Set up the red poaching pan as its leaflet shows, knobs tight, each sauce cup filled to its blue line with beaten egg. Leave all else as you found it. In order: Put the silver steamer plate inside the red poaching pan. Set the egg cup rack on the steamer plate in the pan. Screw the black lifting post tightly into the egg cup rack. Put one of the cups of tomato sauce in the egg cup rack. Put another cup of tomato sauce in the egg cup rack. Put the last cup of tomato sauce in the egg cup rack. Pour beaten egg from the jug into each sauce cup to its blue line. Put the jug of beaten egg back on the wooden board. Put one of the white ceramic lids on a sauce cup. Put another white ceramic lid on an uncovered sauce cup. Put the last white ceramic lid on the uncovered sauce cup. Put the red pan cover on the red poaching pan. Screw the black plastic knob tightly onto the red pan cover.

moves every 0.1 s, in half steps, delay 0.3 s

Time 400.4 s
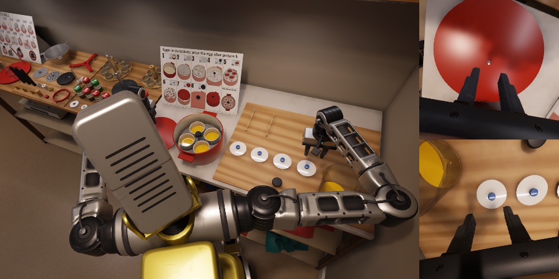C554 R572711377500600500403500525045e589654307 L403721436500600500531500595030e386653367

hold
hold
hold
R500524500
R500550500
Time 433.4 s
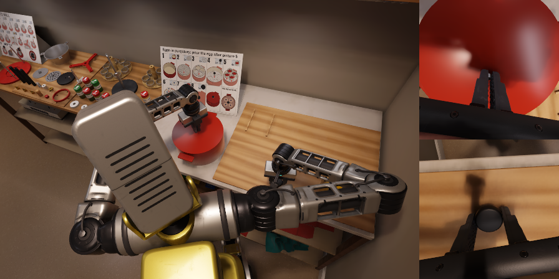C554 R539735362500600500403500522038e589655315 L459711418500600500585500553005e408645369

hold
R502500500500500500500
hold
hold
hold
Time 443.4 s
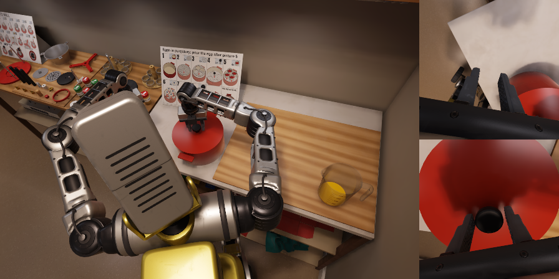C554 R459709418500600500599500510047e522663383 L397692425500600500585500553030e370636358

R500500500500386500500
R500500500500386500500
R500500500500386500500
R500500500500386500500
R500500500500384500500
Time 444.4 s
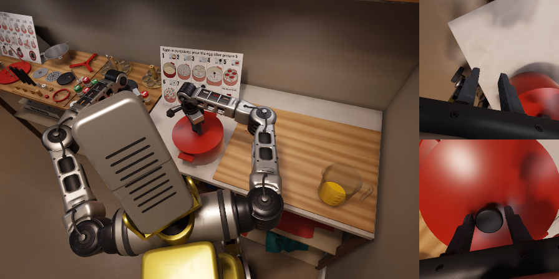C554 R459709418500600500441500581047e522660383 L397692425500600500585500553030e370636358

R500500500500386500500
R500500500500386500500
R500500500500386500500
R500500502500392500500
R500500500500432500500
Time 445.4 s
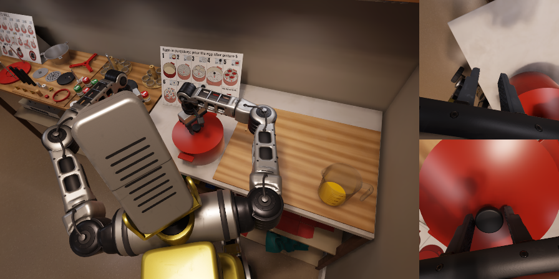C554 R459709418500600500425500434047e522659383 L397692425500600500585500553030e370636358

R500500500500614500460
R500500500500614500490
R500500500500614500490
R500500500500614500490
R500500500500614500500
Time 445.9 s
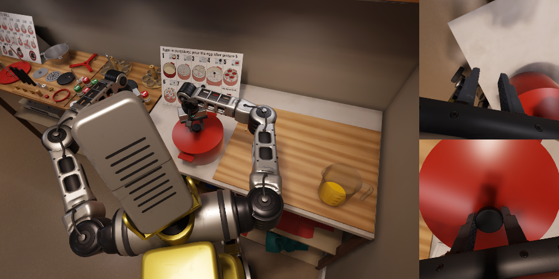C554 R459709418500600500402500482038e522659383 L397692425500600500585500553030e370636358

R500500500500614500500
R500500500500614500500
R500500500500616500500
R500500500500616500500
R500500500500614500500
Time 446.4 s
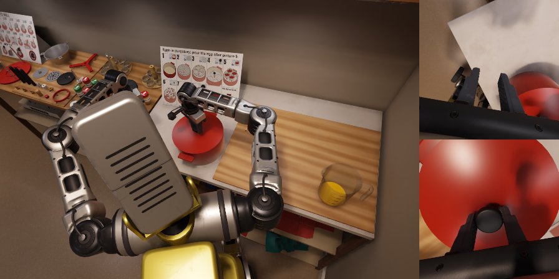C554 R459709418500600500443500582038e522660383 L397692425500600500585500553030e370636358

R500500500500614500500
R500500500500614500500
R500500500500614500500e498512500
R500500502500614498500
R500500502500614498500
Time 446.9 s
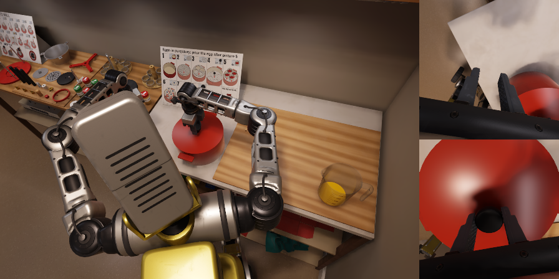C554 R459709418500600500533500594038e522661383 L397692425500600500585500553030e370636358

R500500502502616500500
R500500502502616500500
R500500502500614498500
R500500502500614498500
R500500500500614500500
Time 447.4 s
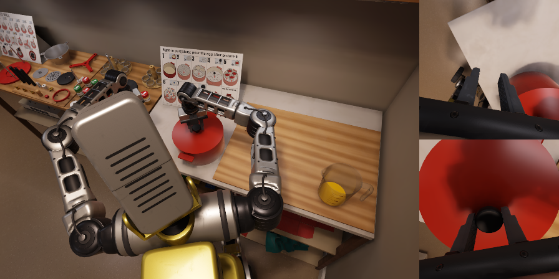C554 R459709418500600500598500518038e522663383 L397692425500600500585500553030e370636358

R500500500500614500500
R500500500500614498500
R500500500500614498500
R500500500500608500500
R500500500500568500500
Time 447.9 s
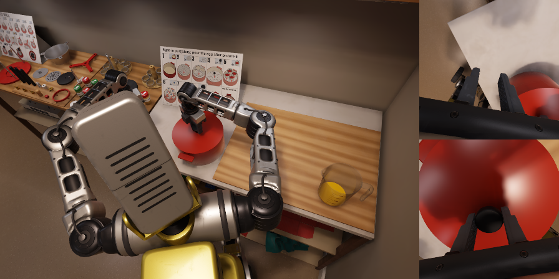C554 R459709418500600500557500418038e521664383 L397692425500600500585500553030e370636358

R500500500500526500500
hold
hold
R500500500500454500510
R500500500500406500509
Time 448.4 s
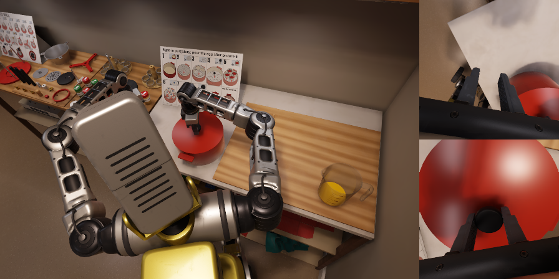C554 R459709418500600500499500400038e521666383 L397692425500600500585500553030e370636358

R500500500500386500500
R500500500500386500500
R500500500500386500500
R500500500500386500500
R500500500498386500500
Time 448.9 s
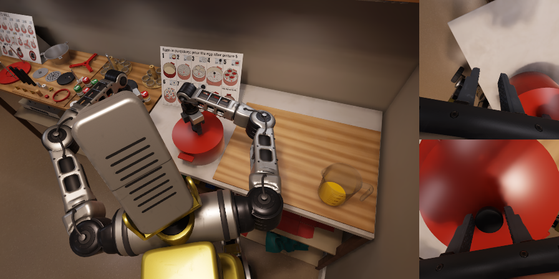C554 R459709418500600500550500413047e521664383 L397692425500600500585500553030e370636358

R500500500500386500500
R500500500500384500500
R500500500500384500500
R500500500500386500500
R500500500500386500500
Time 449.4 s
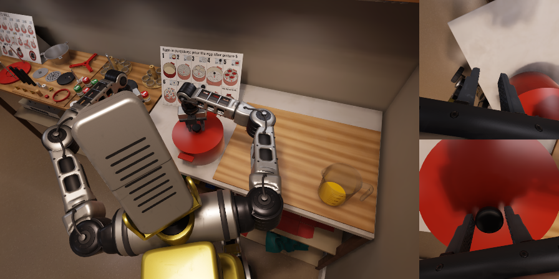C554 R459709418500600500600500510047e522663383 L397692425500600500585500553030e370636358

R500500500500386500500
R500500500500386500500
R500500500500386500500
R500500500500386500500
R500500500498386500500
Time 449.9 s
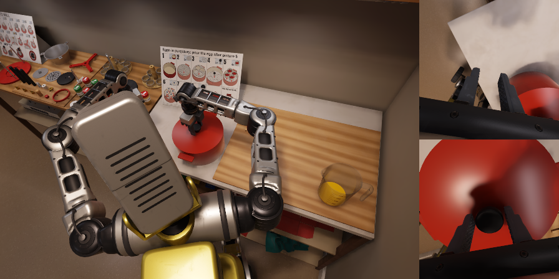C554 R459709418500600500550500586047e522661383 L397692425500600500585500553030e370636358

R500500500498386500500
R500500500500386500500
R500500500500386500500
R502500500500386500500
R500500500500386500500
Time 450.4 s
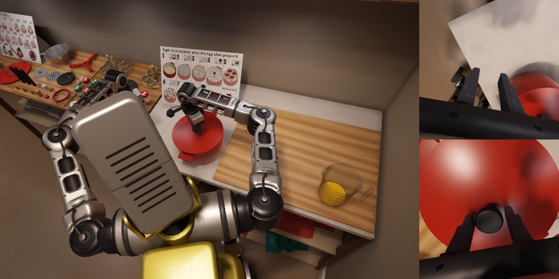C554 R459709418500600500442500581047e522660383 L397692425500600500585500553030e370636358

R500500500500384500500
R500500500500384500500
R500500500500386500500
R500500500500394500500
R500500500500432500500
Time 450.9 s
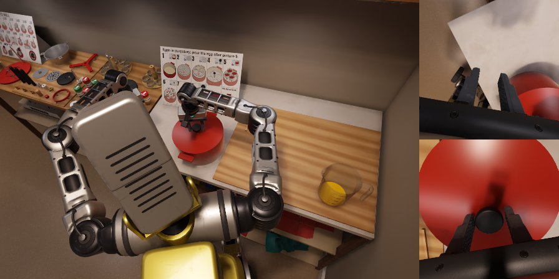C554 R459709418500600500401500490047e522659383 L397692425500600500585500553030e370636358

hold
R500500500500496498500
hold
R500500500500508500460
R500500500500548500460
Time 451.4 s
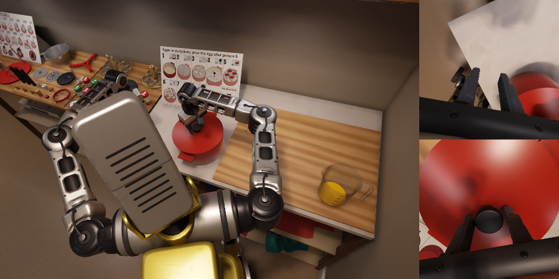C554 R459709418500600500425500434047e522659383 L397692425500600500585500553030e370636358

R500500500500588500461
R500500500500610500500
R500500500500614500500
R500500500500614500500
R500500500500614500500
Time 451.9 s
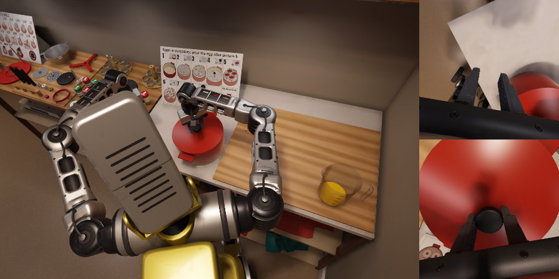C554 R459709418500600500404500471038e522659383 L397692425500600500585500553030e370636358

R500500500502614500500
R500500500502614500500
R500500500500616500500
R500500500502616500500
R500500500502614500500
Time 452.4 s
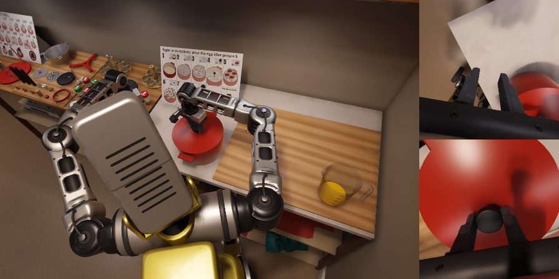C554 R459709418501600500427500568038e522659383 L397692425500600500585500553030e370636358

R500500500502614500500
R500500500502614500500e502512498
R500500500502614500500
R500500500502614500500
R500500500502614498500
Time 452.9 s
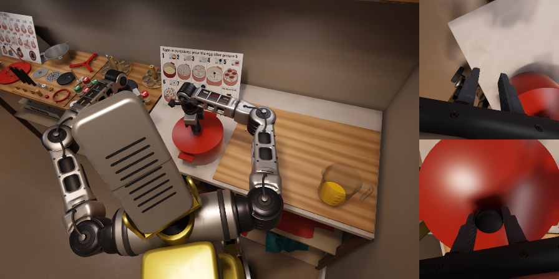C554 R459709418500600499523500597038e522660383 L397692425500600500585500553030e370636358

R500500500500614498500
R500500500500616498500
R500500500500616498500
R500500500500614498500
R500500500500614498500
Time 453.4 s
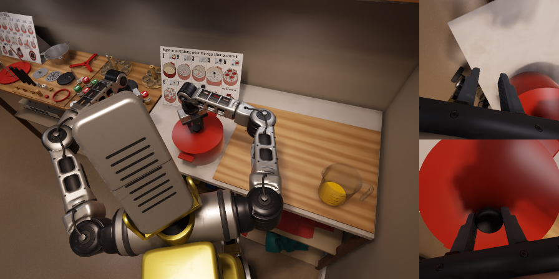C554 R459709418500600500592501539038e522663383 L397692425500600500585500553030e370636358

R500500500500614498500
R500500500500614498500
R500500500500614498500
R500500500500614500500
R500500500500608500500
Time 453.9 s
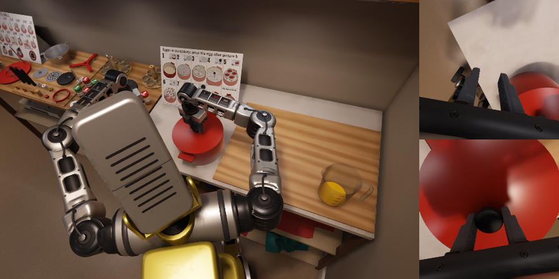C554 R459709418500600500573500432038e522664383 L397692425500600500585500553030e370636358

R500500500500568500500
R500500500500526500500
hold
hold
R500500500500454500510
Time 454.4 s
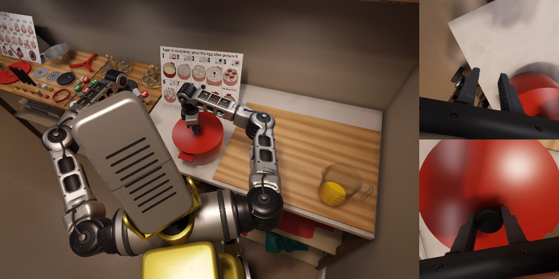C554 R459709418500600500500500400038e521666383 L397692425500600500585500553030e370636358

R500500500498406500509
R500500500498386500500
R500500500500386500500
R500500500500386500500
R500500500500386500500
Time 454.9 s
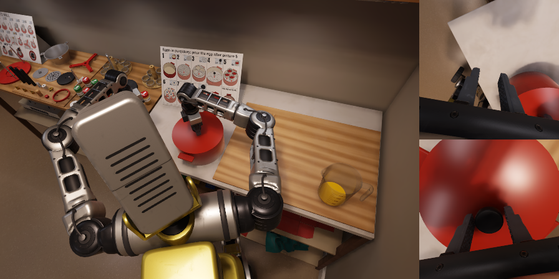C554 R459709418500600500541500409047e521665383 L397692425500600500585500553030e370636358

R500500500500386500500
R500500500500386500500
R500500500500386500500
R500500500500386500500
R500500500498386500500
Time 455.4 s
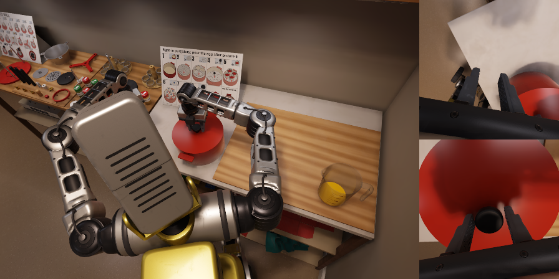C554 R459709418500600500599500489047e522663383 L397692425500600500585500553030e370636358

R500500500498386500500
R500500500500384500500
R500500500500384500500
R500500500500386500500
R500500500500386500500
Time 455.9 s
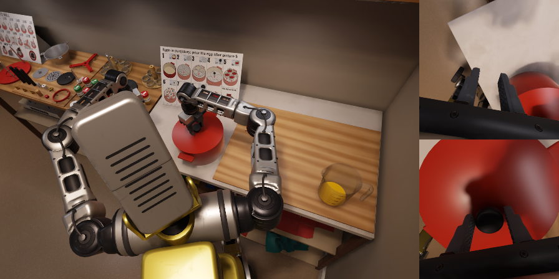C554 R459709418500600500559500581047e522661383 L397692425500600500585500553030e370636358

R500500500500386500500
R500500500498386500500
R500500500498386500500
R500500500500386500500
R502500500500386500500
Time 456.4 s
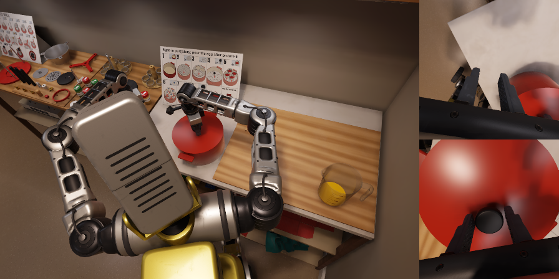C554 R459709418500600501460500592047e522660383 L397692425500600500585500553030e370636358

R502500500500386500500
R500500500498386500500
R498500500498386500500
R498500500500386500500
R500500500500392500500
